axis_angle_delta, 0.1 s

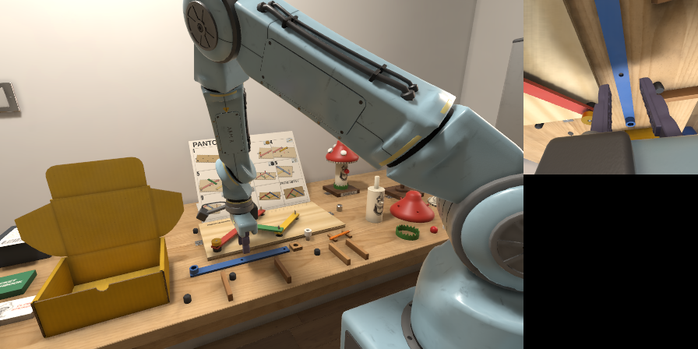R 248 -430 52, 0 0 -100, 0 100 0, 32. Base. Camera 377 144 403, -30 -91 -29, -94 33 -5

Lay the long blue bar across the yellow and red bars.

position: -0.5 0.0 -1.0; rotation: 0.35 0.09 -0.93 0.1
